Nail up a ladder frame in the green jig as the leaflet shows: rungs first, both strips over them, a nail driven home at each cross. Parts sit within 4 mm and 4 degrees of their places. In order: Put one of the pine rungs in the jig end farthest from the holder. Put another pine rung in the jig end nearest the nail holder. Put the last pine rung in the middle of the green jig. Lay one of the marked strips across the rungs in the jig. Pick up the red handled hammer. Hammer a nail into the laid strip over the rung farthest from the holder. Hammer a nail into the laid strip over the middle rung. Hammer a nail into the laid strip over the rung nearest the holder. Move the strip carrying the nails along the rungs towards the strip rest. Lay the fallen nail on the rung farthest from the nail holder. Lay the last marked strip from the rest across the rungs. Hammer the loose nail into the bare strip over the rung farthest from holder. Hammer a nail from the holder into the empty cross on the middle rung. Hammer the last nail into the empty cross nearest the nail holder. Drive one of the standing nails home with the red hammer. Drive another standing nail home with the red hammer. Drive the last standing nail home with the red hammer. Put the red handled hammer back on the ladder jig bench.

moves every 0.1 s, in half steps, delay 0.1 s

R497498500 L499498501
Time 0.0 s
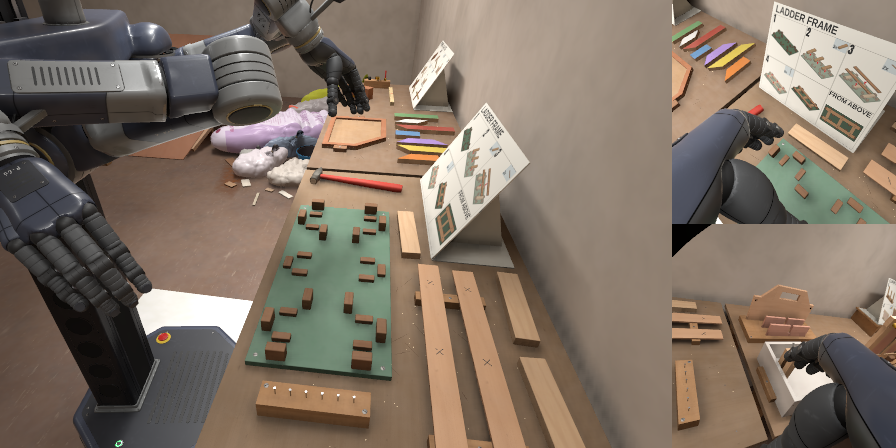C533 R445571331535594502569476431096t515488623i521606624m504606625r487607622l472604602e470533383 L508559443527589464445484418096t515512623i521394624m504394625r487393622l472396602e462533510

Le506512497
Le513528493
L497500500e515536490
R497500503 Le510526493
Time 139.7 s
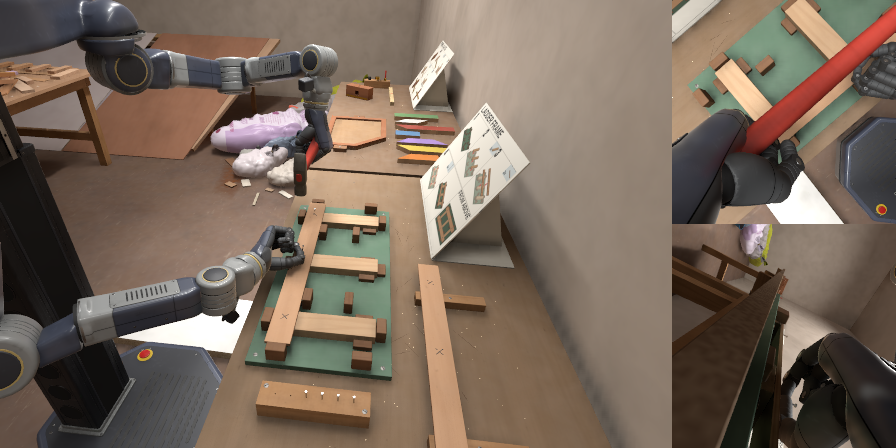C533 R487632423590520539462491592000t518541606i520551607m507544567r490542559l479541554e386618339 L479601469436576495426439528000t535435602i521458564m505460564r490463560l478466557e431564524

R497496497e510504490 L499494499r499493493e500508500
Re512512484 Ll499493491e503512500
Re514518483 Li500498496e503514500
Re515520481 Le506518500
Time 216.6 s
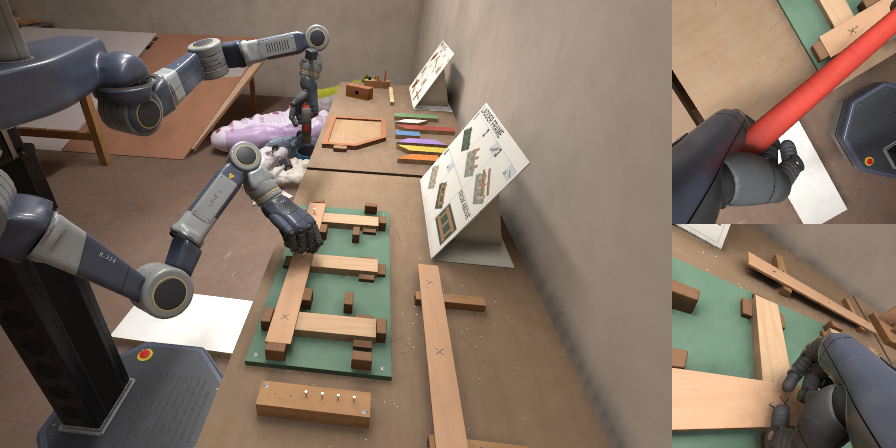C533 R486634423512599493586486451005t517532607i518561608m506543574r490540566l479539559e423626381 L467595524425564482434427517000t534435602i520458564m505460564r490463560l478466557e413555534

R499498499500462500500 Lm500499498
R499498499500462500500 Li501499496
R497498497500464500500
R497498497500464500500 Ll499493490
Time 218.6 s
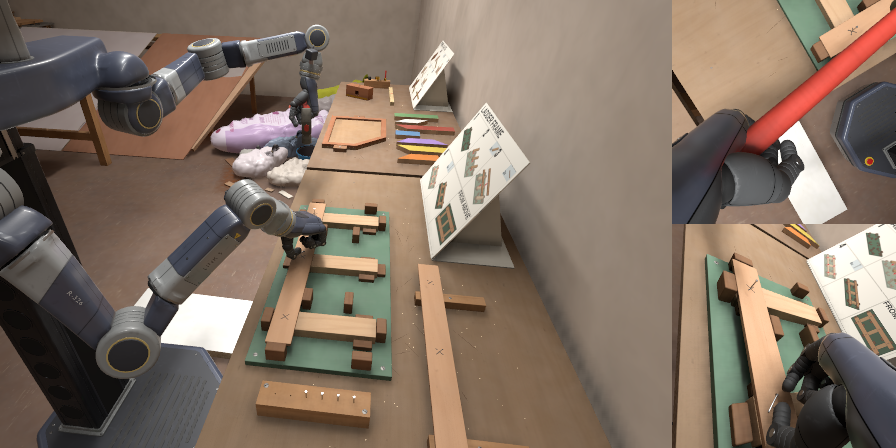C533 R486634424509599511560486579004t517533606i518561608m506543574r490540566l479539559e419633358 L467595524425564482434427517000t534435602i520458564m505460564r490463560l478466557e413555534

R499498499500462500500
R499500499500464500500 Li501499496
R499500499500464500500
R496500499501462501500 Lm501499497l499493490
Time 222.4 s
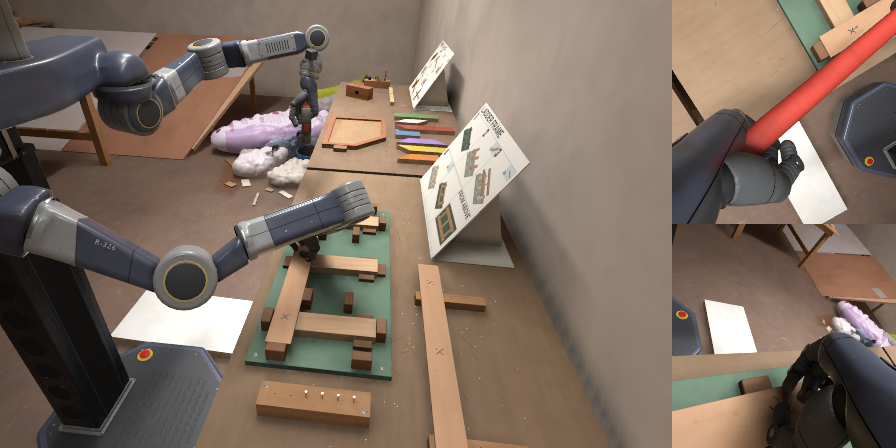C533 R483636425491599510433487573003t517534606i518561608m506543574r490540566l479539559e444604367 L467595524425564482434427517000t534435602i520458564m505460564r490463560l477466557e413555535

Rt501499501 Li500499496m500499498
Rt500502501i500495499
Rt500503501i501494500 Li501499496r500493492
Rt500503501
R496500499t500502501i501495500 Lm501499498
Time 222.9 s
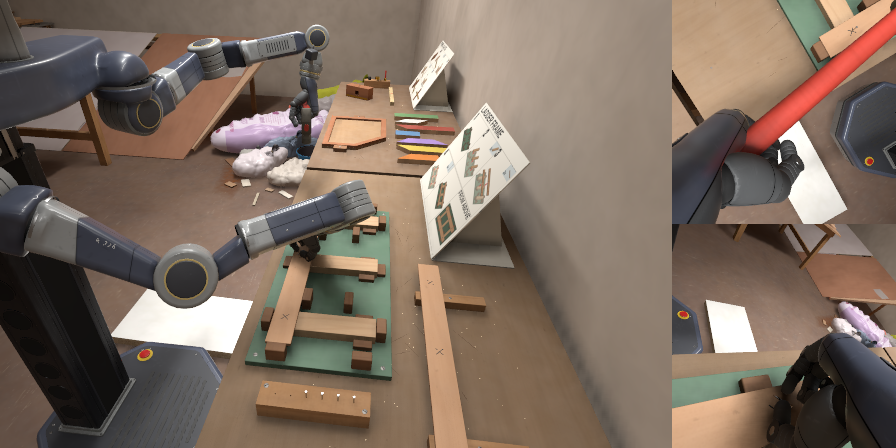C533 R484636425491599510433487573000t518536606i518557608m506543574r490540566l479539559e444603367 L467595524425564482434427517000t534435602i520458564m505460564r490463560l478466557e413555535

Ri501495499
Rt500502500
R496502499t500503500
Rt500504500 Li500499497
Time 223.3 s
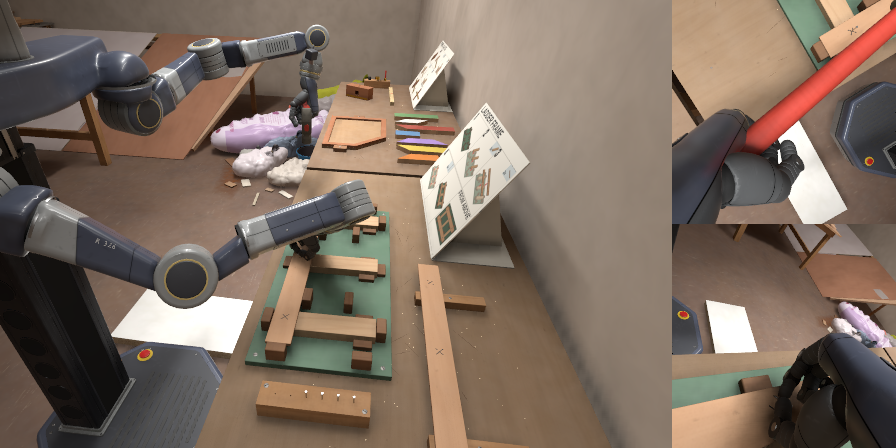C533 R484636425491599510433487573000t518538606i520552608m506543574r490540566l479539559e444604367 L467595524425564482434427517000t534435602i521458564m506460564r490463560l478466557e413555535

hold
Rt500501501
Rt500501499i500497498r500500499 Lm499499498
Rt500503498i500495497m500500497r500500497l501500497
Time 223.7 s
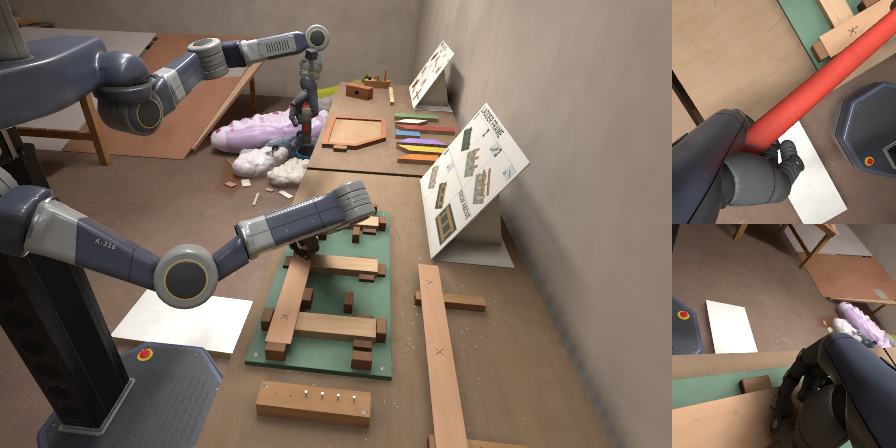C533 R483636425491599510433487573000t517540606i520552608m506543574r490540566l479539559e444604367 L467595524425564482434427517000t534435602i521458564m506460564r490463560l478466557e413555535

hold
R499502499i501496498m500500497r500500497 Li499499497r499493492
Rm500500497r500500497l500500498
Rm500500497r500500497l500500498
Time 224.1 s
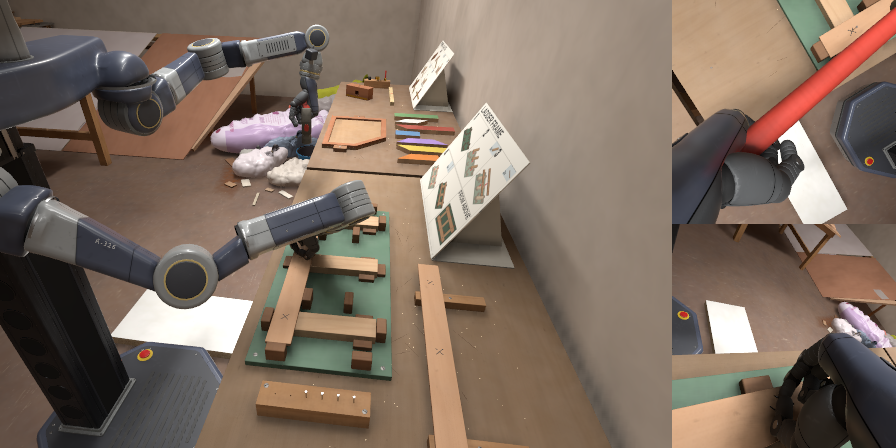C533 R483637425491599510433487573000t517540606i519551607m506543571r490540563l479539557e444604367 L467595524425564482434427517000t534435602i521458564m505460564r490463560l478466557e413555535

Rm500500497r500500497l500501498
Rm500500497r500501497l500501498
Rm500500497
R497500497m500501498l500501499 Li500499496m501498498
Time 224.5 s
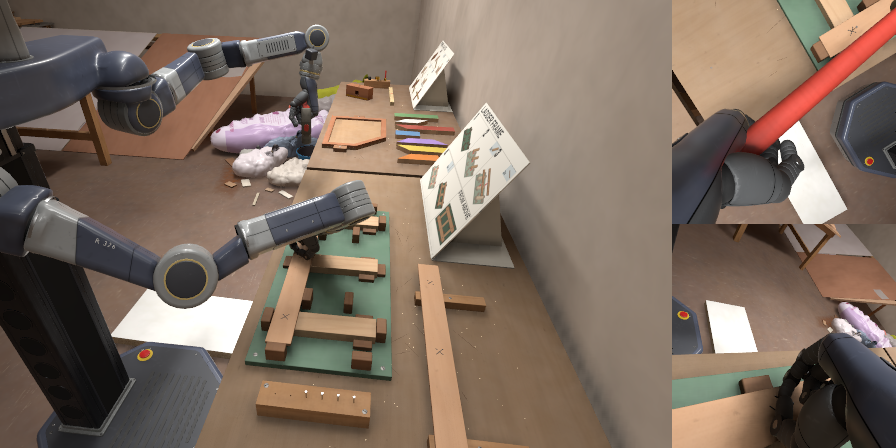C533 R483637425491599510433487573000t517540606i520551608m506543566r490541559l479540554e444604367 L467595524425564482434427517000t534435602i520458564m505460564r490463560l478466557e413555535

R497494497m500501500r499501500
R497486497 Li501499496
R497480500m500500501l500500501
R497480500m500500501r500500501
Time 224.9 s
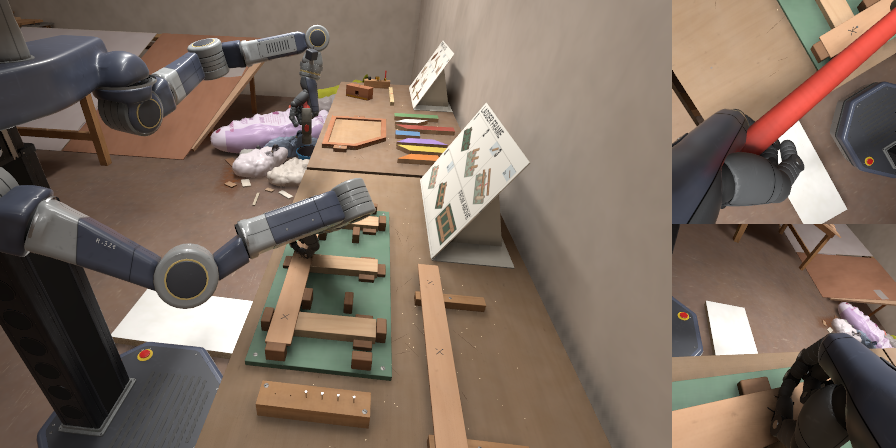C533 R483635425491599510433487573000t517540606i520551608m506544566r490542559l478541553e444603367 L468595524425564482434427517000t534435602i521458564m506459564r490463560l478466557e413555535

R497480497
R497480497m500500501
Li500499497m499499498
hold
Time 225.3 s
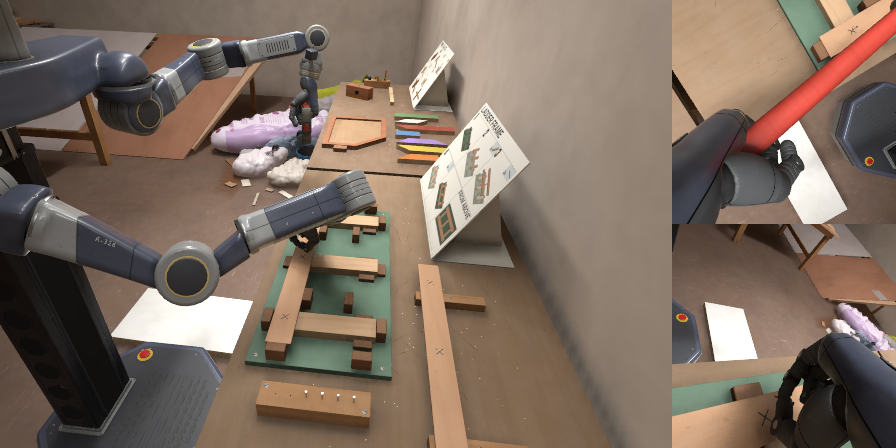C533 R483631425491599510433487573000t517540606i520551608m506544567r490542559l478541554e445602367 L467595524425564482434427517000t534435602i521458564m506459564r490463560l478466557e413555535

R497498497 Lr499494491
hold
R497498497501502499500 Lm500499498
R497496497504504493500
R496496496510506484500
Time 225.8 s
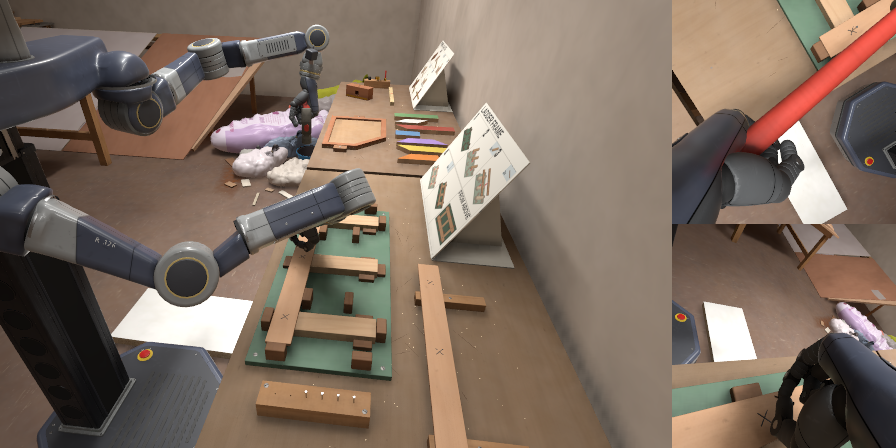C533 R483631425492599510433487573000t517540606i520551608m506544567r490542559l478541554e445602367 L467595524425564482434427517000t534435602i521458564m505460564r490463560l478466557e413555535

R494494494515508478500
R494494492518510476500
R494492492519512474500
R493494493518512473500
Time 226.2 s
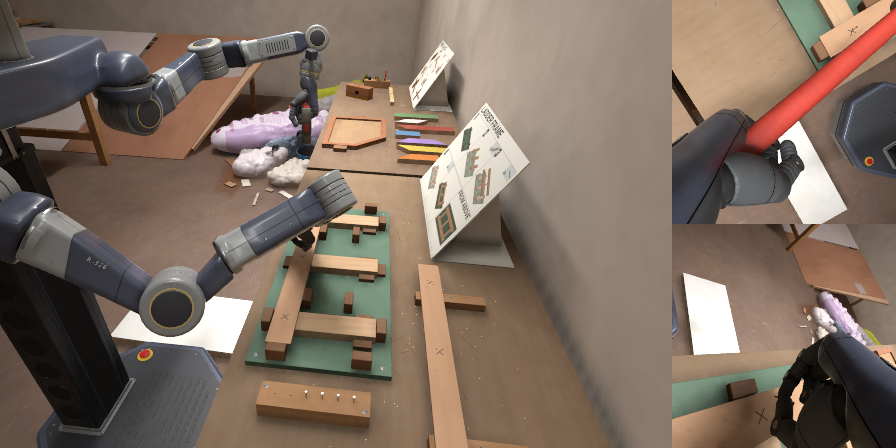C533 R484630424510597521436490576000t517540606i520551608m506544567r490542559l478541554e440611361 L467595524425564482434427517000t534435602i521458564m505460564r490463560l478466557e413555535

R494494494518512473500 Li499499497m501499498
R494494494518510473500 Lr500493492
R493494493519510474500
R494494492519512474500
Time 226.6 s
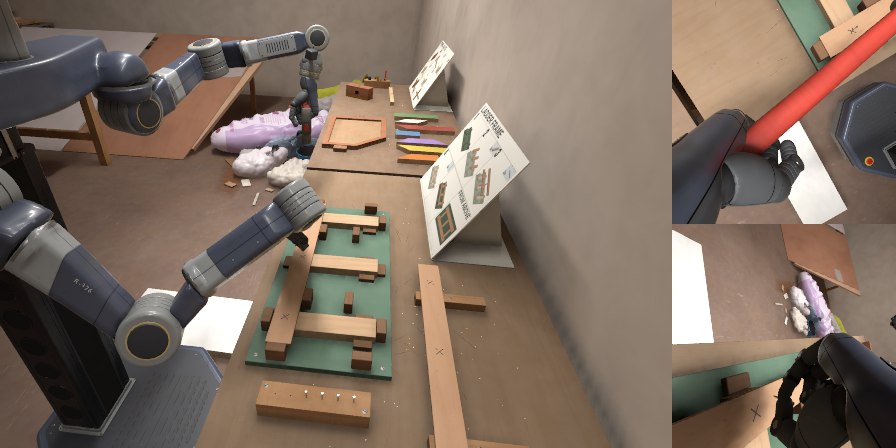C533 R483628424532589532441492580000t517540606i520551608m506544567r490542559l478541554e432622355 L467595524425564482434427517000t534435602i520458564m506460564r490463560l478466557e413555535

R496494493518512473500 Lm500499498
R494496494518510473500 Li500499496
R494496494518510473500
R496496496519512471500 Li501499496
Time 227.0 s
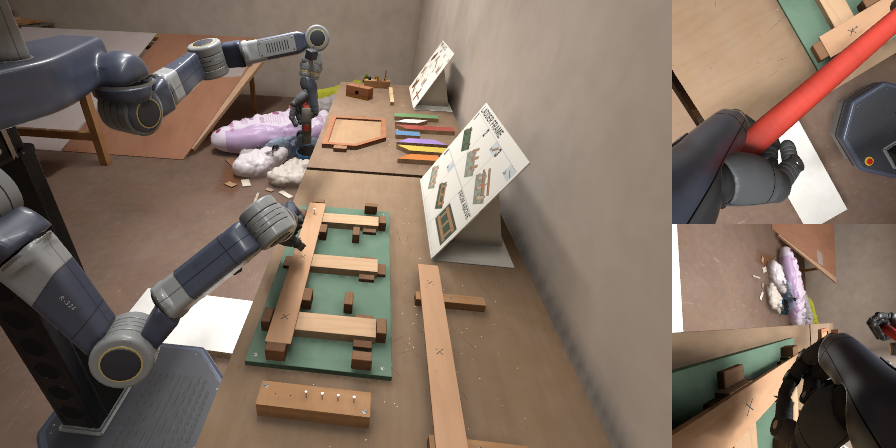C533 R483627423552575540447493584000t517540606i520551608m506544567r490542559l478541554e421631353 L467595524425564482434427517000t534435602i520458564m506460564r490463560l478466557e413555535

R496496496519512471500 Lm499499498
R494496494518512473500 L497496494l500493490
R494496494518512473500 L499498472497502497500
R496496496518510473500 L500500445497504497500
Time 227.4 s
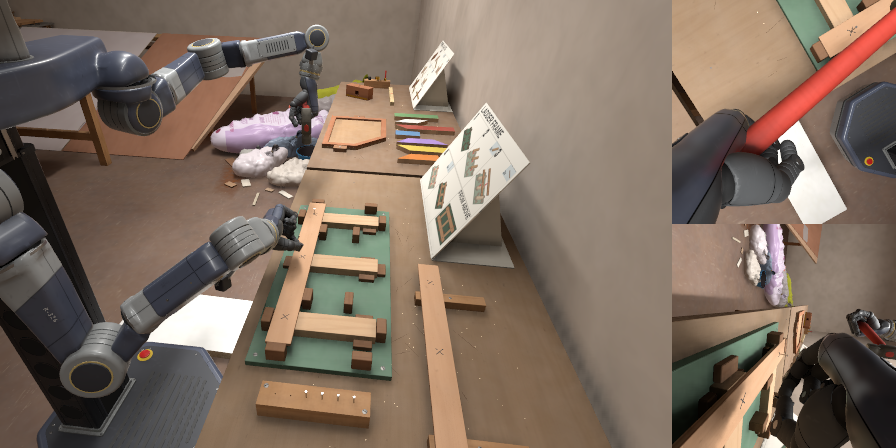C533 R484625422571556543453492588000t517540606i520552608m506544567r490542559l478541554e407639353 L467595523425564482434427517000t534435602i521458564m505460564r490463560l478466557e413555535

R496498496518510473500 L501500421497508497500e507506498
R498500496516512474500 L502500405494508497500e511506497
R500506497515510478500 L503502398494508497500i500499497r499493492e524504492
R501510499511506483500 L505502397497510497500e527504489
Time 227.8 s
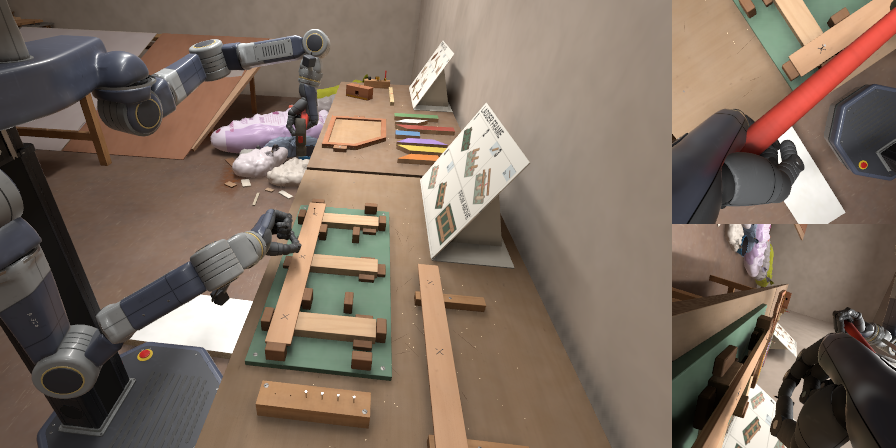C533 R484624422583536542459489591000t517540606i520551608m506544567r490542559l478541554e393643356 L468596505425564486434427520000t534435602i521458564m505460564r490463560l478466557e414556534

R503514500508504488500 L503502395496510499500m501499497e532506487
R503512500507504490500 L502502397494508497500e539516485
R503512500507504490500 L502502402494508497500
R501514501507504490500 L502500411494508497500
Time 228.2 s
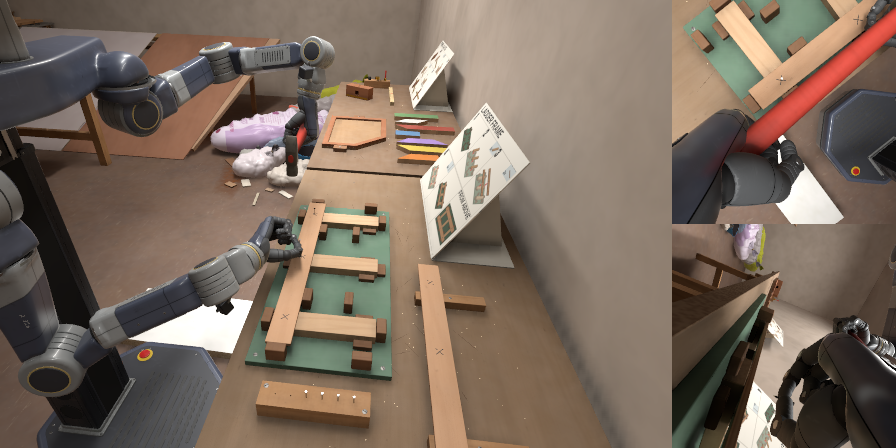C533 R485627422588525541461487591000t517540606i520551608m506544567r490542559l478541554e386645357 L468597483424565492436428525000t534435602i521458564m506460564r490463560l478466557e422557531

R501512501507504490500 L501500429496506499500i499499497m500499498
R503512500505504491500 L499498452
R503512500505504491500 L498498476
R501510501505504491500 L498496493494500497500
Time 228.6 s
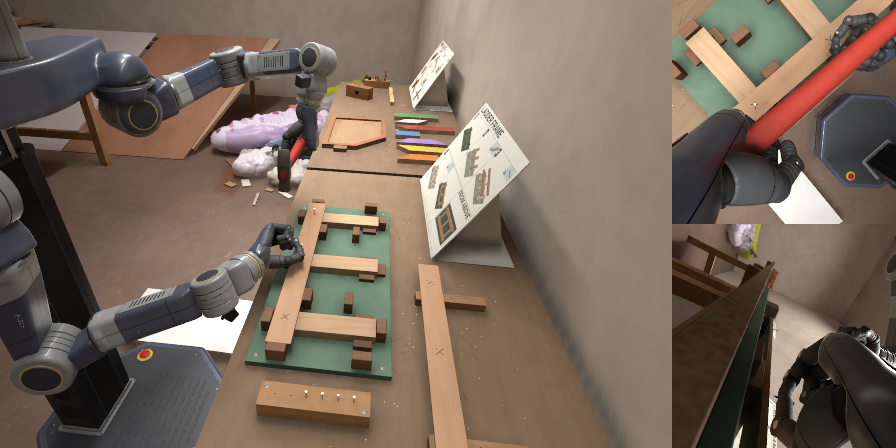C533 R487630422591517539463486592000t517540606i520551608m506544567r490542559l478541554e382645358 L469598470424564495437427527000t534435602i520458564m506460564r490463560l478466557e429558526

R500506500 Lm499499498
Li500499496r499494491
L499498499l499494490
Lm500499498
L501498499i501499497
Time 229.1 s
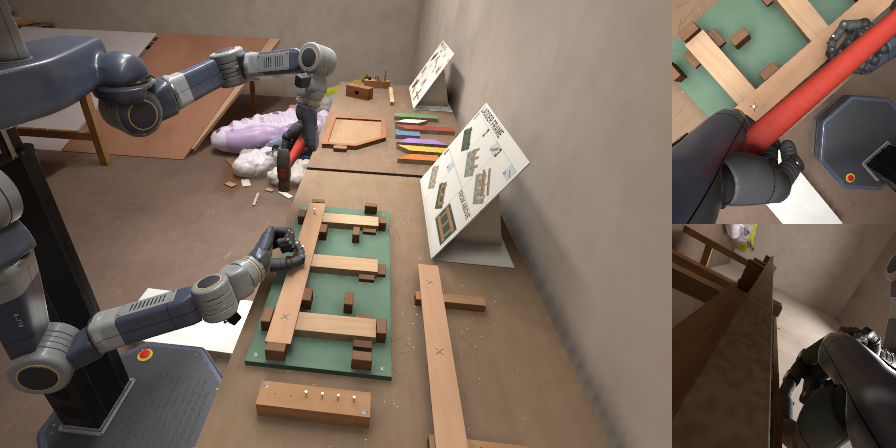C533 R487631422592513538464485592000t517540606i520551608m506544567r490542559l478541554e380645358 L469598470424565495437428528000t534435602i520458564m505460564r490463560l478466557e430558526

R496502499 L515500495
R493504499 L532504492l500493490e525502482
R494504497 L534504491497500500500e522498483
R497502497 L525502494
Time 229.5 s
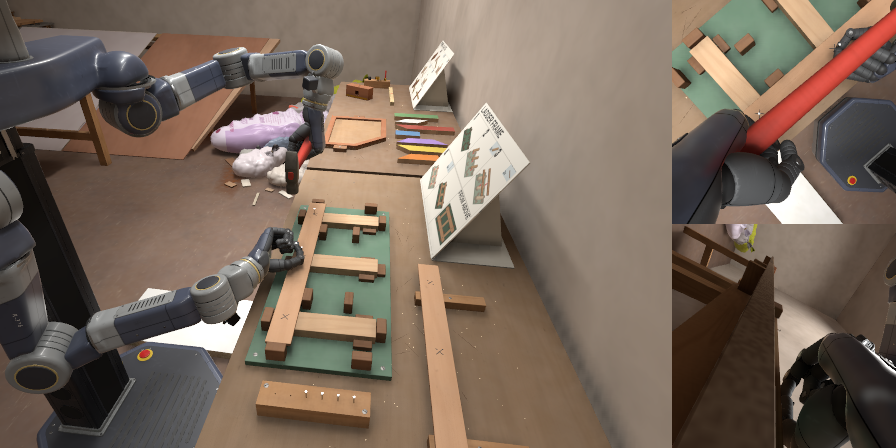C533 R486632422591513538464485592000t517540606i520551608m506544567r490542559l478541554e379645358 L474599469424565495437428528000t534435602i521458564m505460564r490463560l478466557e432558524

R499502499 L513498495
R497502500
Lm501499498r500493492
hold
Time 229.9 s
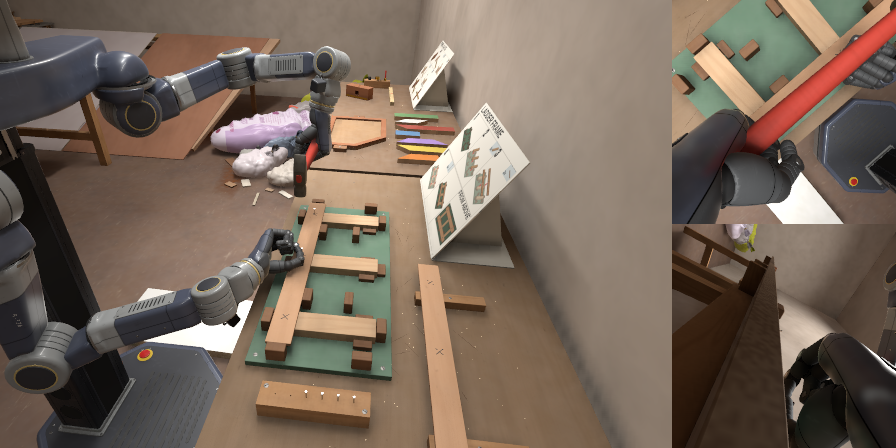C533 R486632422592513538464485592000t517540606i520551608m506544567r490542559l478541554e379645358 L476599468424564495437427528000t534435602i521458564m505460564r490463560l478466557e435558522

L499498499i500499496
Lm500499498
hold
hold
L497504500499500499500i499499497
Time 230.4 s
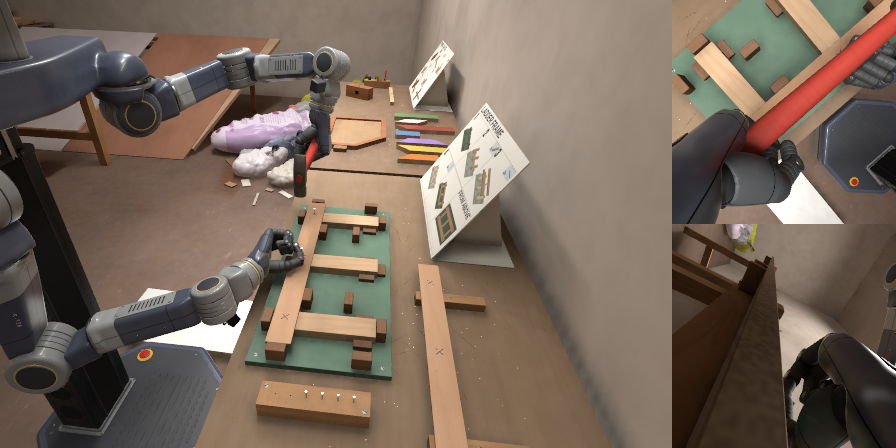C533 R486632422591513538464485592000t517540606i520551608m506544567r490542559l478541554e379645358 L476599468424564495437427528000t534435602i521458564m506460564r490463560l478466557e435558522

R499500499 L497510503501500496500
L499506501500500497500
hold
Lm499499498r499493492
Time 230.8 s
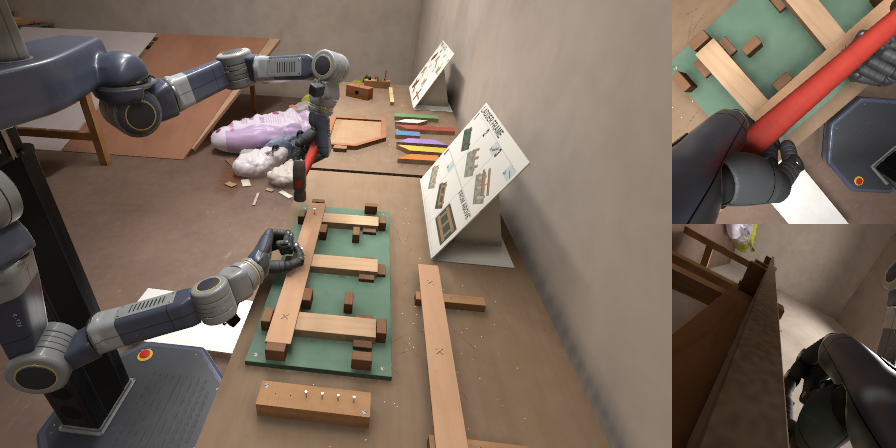C533 R486632422591513538464485592000t517540606i520552608m506544567r490542559l478541554e379645358 L476601469424565497436427526000t534435602i520458564m506460564r490463560l478466557e435558522

hold
L498520496503500497500i500499496
L500634489542498496500e531522477
L500726486575498494500i501499496e567542442
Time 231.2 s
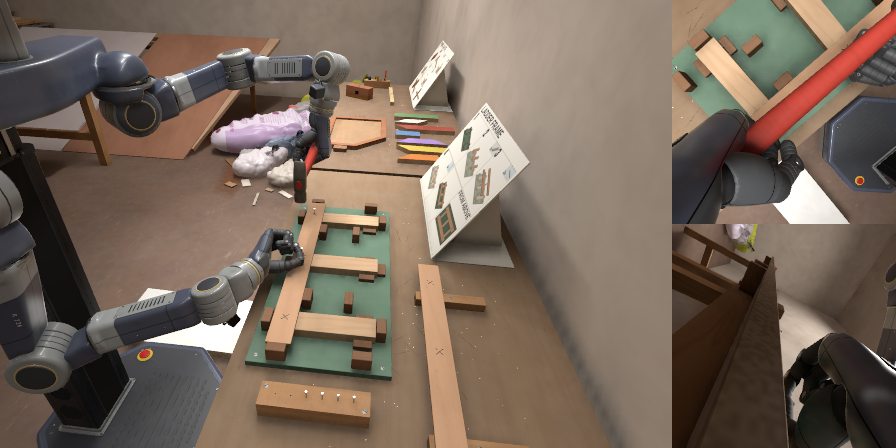C533 R486632422591514538464485592000t517540606i520552608m506544567r490542559l478541554e379645358 L476603469424566498436427524000t534435602i520458564m505460564r490463560l478466557e435559522

L498564496520502497500e515512487
Rt501504498 L497330509443502501500t500499499i501498498r499493492e449470545
L492308517439500500500m501499499l500494489e447466544
R494498500m500500499r500500499 L492408506469502498500i500499497m501499498
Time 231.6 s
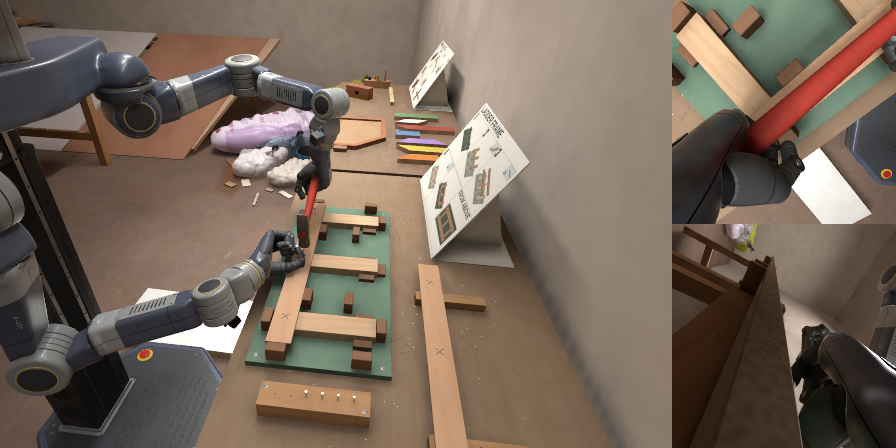C533 R487633422591514538464485592000t517540606i520551608m506544567r490542559l478541554e379645358 L477612468424565504436425516000t534436603i521458564m505459564r490463560l478466557e437560520

Rt501504498m500500498r500501498l501500499
Rm500500497l501500498
Ri501496498r500501498l500501498
Rt501503498i500496498 L497494500496500499500
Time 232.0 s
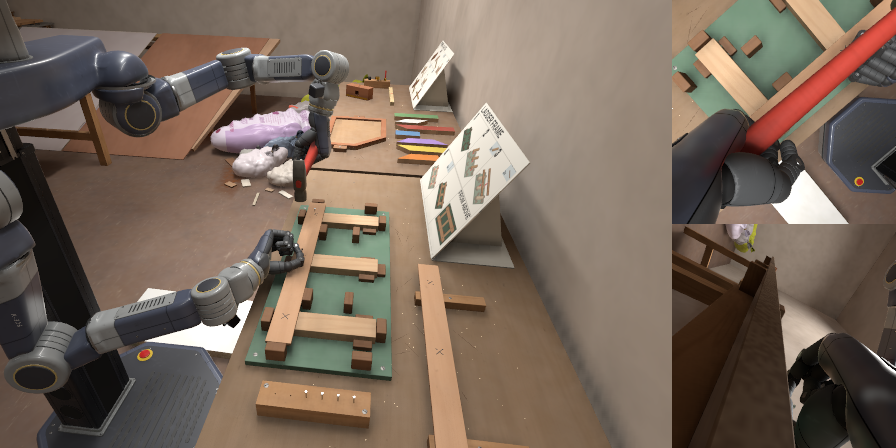C533 R487633422591514538464485592000t517540606i520551608m506544565r490542558l479541553e379645359 L477601469424565497436427526000t535435602i521458563m506459564r490463560l478466557e435558522

Rm500500501r500500501 L494496500496498499500
R497498500496500499500l501499501 L486506495497492500500
R497496500490500496500i501497498m500500502 L473518488501484501500
R497496500489500495500t501504498l501499501 L463524487503478503500i499498498
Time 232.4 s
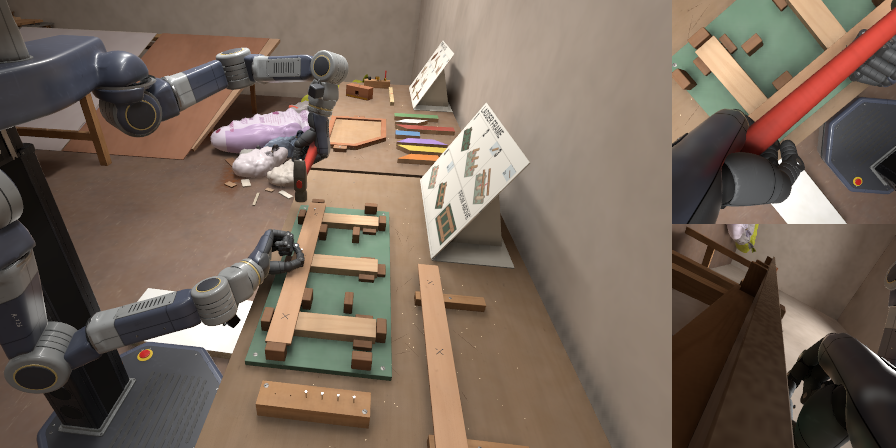C533 R486633422592514538464487592000t517540606i519551608m506544565r490542558l478542552e379645358 L475602469424565495436427524000t535435602i521458563m506459564r490463560l478466557e434559523

R497498500490500496500l500500501 L457528487503474503500
R497498500490500496500m500500501r500499501 L457530487504474501500e467504523
R497498500493500496500i500496498 L457530487504474501500r500493492e469504521
R499500499t501505497m500500499r500500499 L463534487503478500500i500499497e475512518
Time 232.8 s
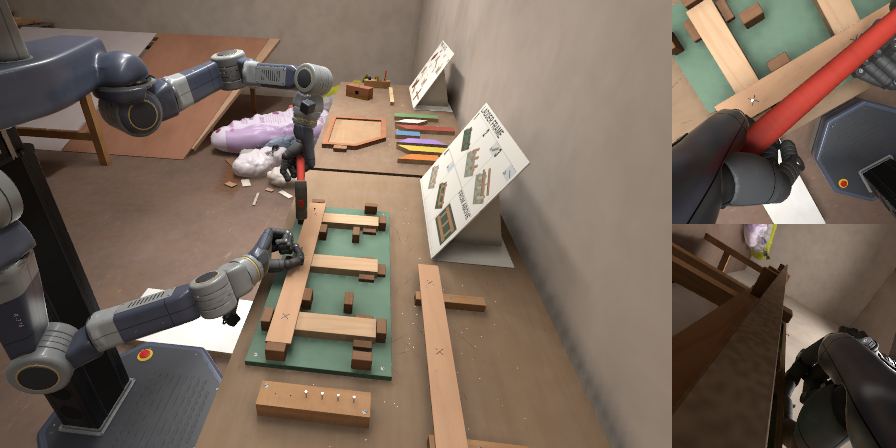C533 R486633423592514537464496593000t518540606i520551608m506544566r490542559l478541553e380645358 L467609466424563485435424507000t535435602i520458564m506459564r490463560l478466557e429560527

R499500499t501506497i501495497l500500499 L471538489500482500500
R499500499500500500500m500501498r500501498l500501498 L484536493499490499500
Rm500501498r500501498 L493530496i501499497
L500516497497500497500
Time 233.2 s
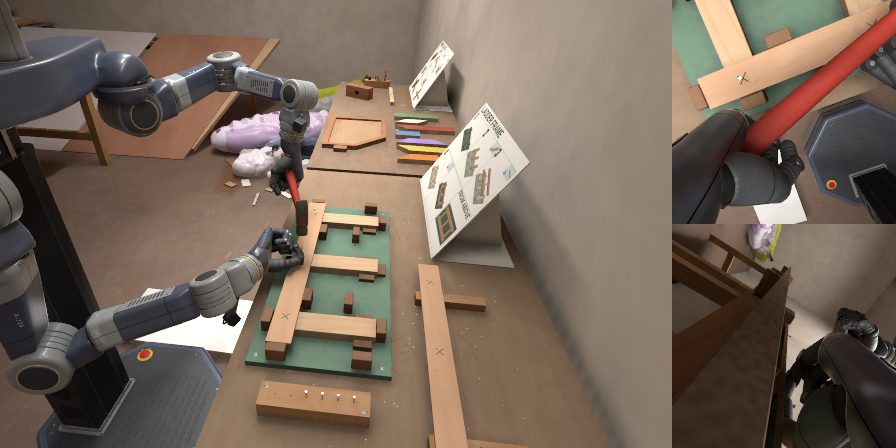C533 R486633423592514536464497593000t518540606i520551608m506544565r490542558l478541552e380645358 L461618464426563477436423496000t535435602i520458564m506459564r490463560l478466557e425563530

Lm500500498
L499496499
Li500499497
hold
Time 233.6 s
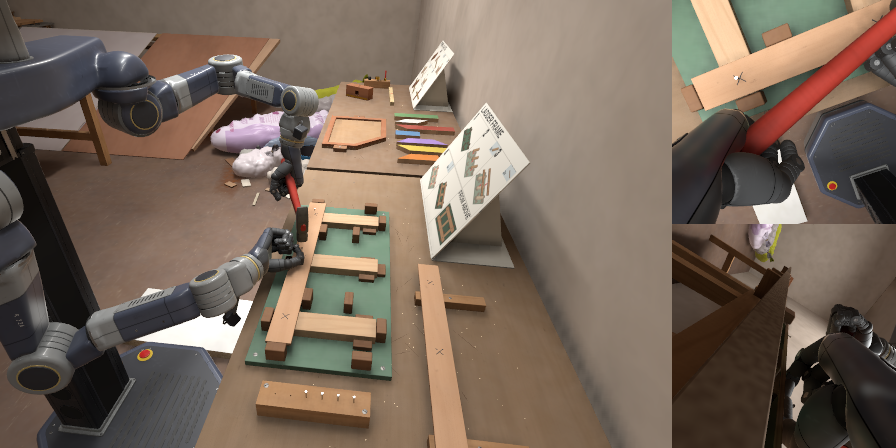C533 R486633423592514537463497593000t518540606i520551608m506545564r490543557l478542551e380645358 L461620463425563478437423495000t535435602i521458564m506460564r490463560l478466557e426564530

Lm499499498
L499478501490500496500
L499422507471500489500l500493490e455496524
L500424511473500488500
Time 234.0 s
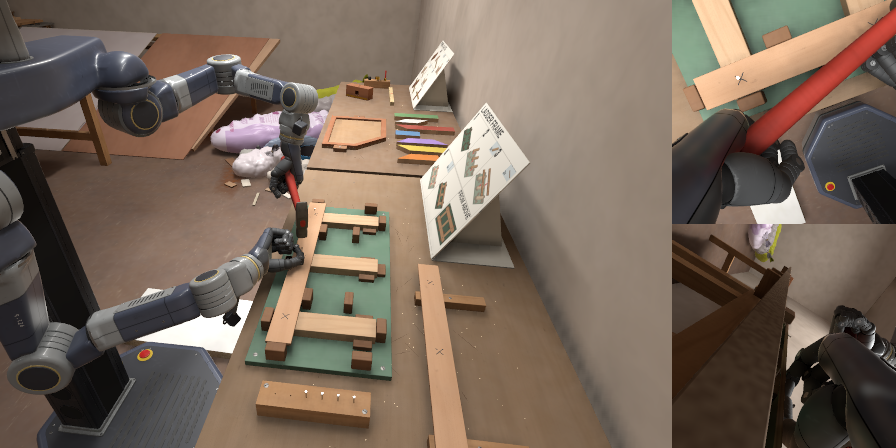C533 R486633423592514537463497593000t518540606i520551608m506545563r490543557l478542551e380645358 L461616464426562475436423499000t535435602i521458564m505460564r490463560l478466557e425564530

L501568501520498502500r499493492
L504702487563498518500i499499497m501499498e603530441
L503582491526502508500e543508475
Rt500505497i500496498m500500499 L497362506456500485500i500498498r499493492e426482543
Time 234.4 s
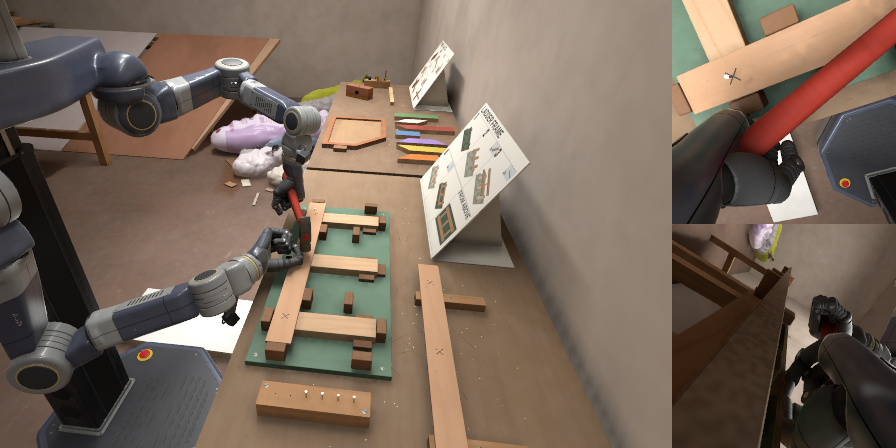C533 R486633422592514536464497593000t520538607i520552608m506545563r490543557l478542551e380645358 L462633463424563485439422487000t535437603i520458563m505460564r490464560l478465558e431566526

Rt499504497m500500501 L486300517439500480500e398476555
Rt500503498m500499502r500499501l501499501 L486382509461502485500
L496468499
Rm500499502r500499502l501499502 L506498494
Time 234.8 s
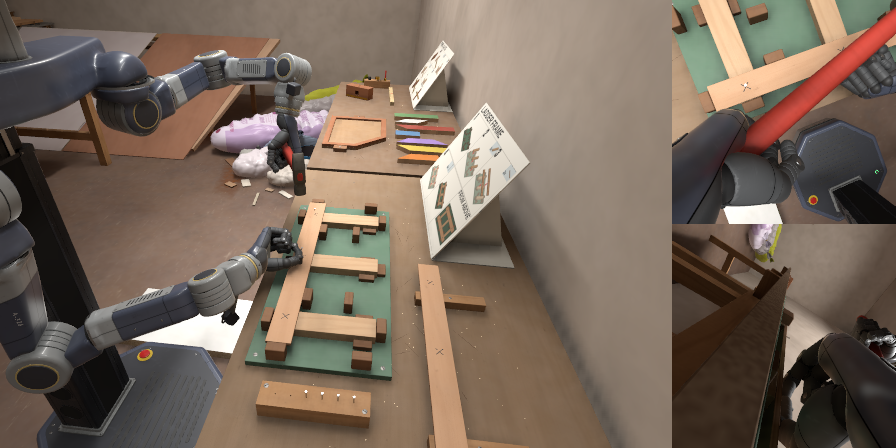C533 R486632423592514537463497593000t518539606i519550608m506544565r490542557l478541552e380645358 L460603466430562465431428510000t535435602i520458564m506460564r490463560l478466558e417562534

hold
hold
hold
hold
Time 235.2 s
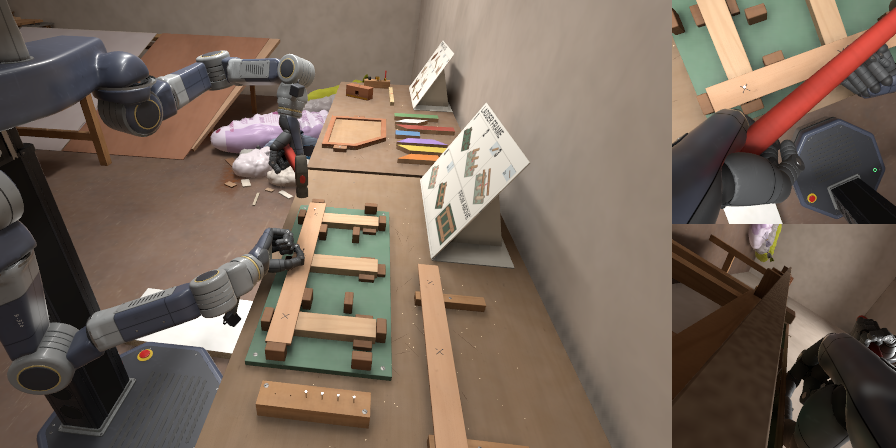C533 R486633423592514536464497593000t518539606i519550608m506544566r490541559l479540553e380645358 L461604465429561466432427509000t535435602i520458564m506460564r490463560l478466558e418562534

Lm499499498
R499500499499500499500
R499498499497502494500
R497496497497506492500
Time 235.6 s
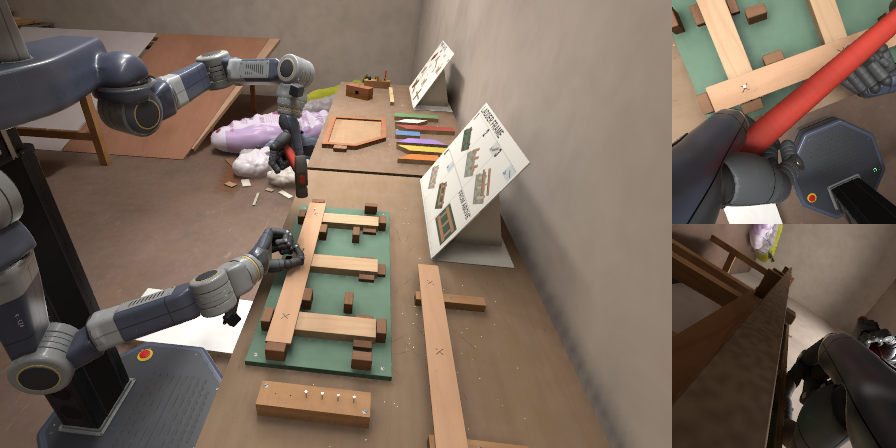C533 R486633423592513536464498593000t518539606i519550608m506544566r490541559l479540553e380645358 L461604465429561466432427509000t535435602i520458564m505460564r490463560l478466558e418562534

R497498497497506492500 Ll499494490
R497502500498502493500 Lm500500497
R497502500
R496502499 Li501499496
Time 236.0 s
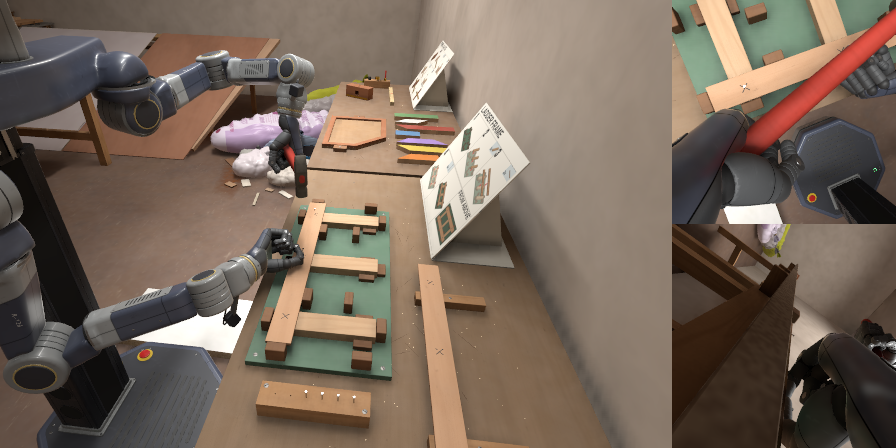C533 R486633423594509533466502594000t518539606i519550608m506544566r490542559l479540553e378645359 L461604465429561466432427509000t535435602i520458564m505460564r490463560l477466557e418562534

R496504499 Lm501499498l500493490
R497504500
R497506500
R497508500
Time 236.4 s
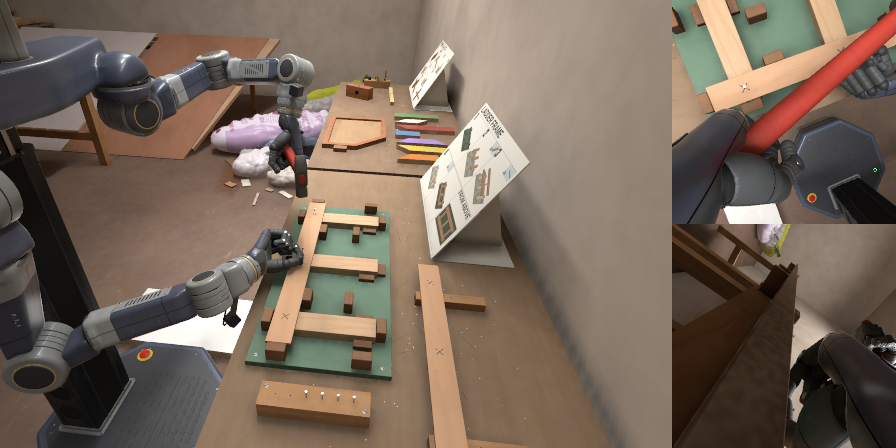C533 R486633423594508533466502594000t517539606i519550608m506544566r490541559l479540553e378645359 L461604465429561466432427509000t535435602i521458564m506460564r490463560l478466557e418562534

Rt503504498m500500501r500500501 Ll500493489
Lr500493492
hold
hold
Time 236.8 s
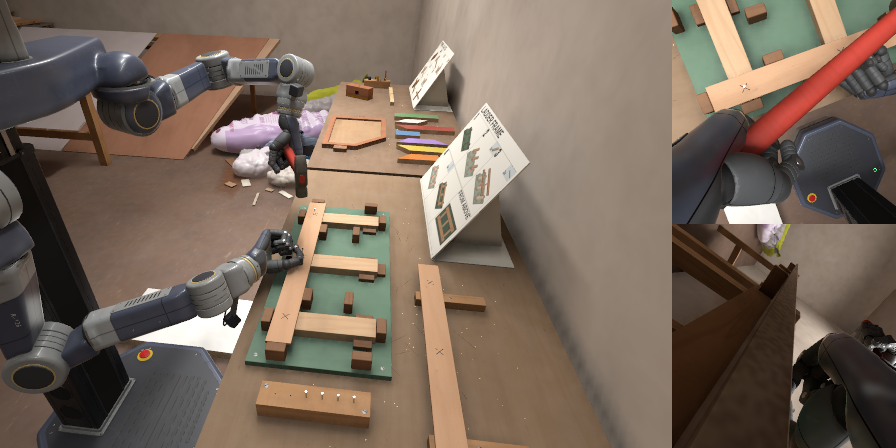C533 R486633423594508533466502594000t517539606i519550608m506544567r490541560l479540554e378645359 L461604465429561466432427509000t535435602i521458564m506460564r490463560l478466557e418562534

R499510499 Li500499497m499498498
R499512499
R497514500
R497516500 Ll500493490
